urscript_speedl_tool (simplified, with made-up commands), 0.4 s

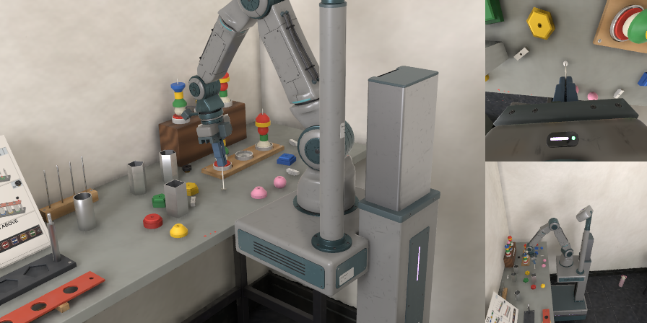R -93 694 1665, 15 99 -8, 46 0 89, 1. Base. Camera 789, -2 39 92, 100 5 0

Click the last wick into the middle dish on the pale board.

speedl(in_tool([-0.026, 0.145, -0.071, 0.00, 0.00, 0.00]), a=5)
rq_move(255)
set_base([0.000, 0.000, 0.000])
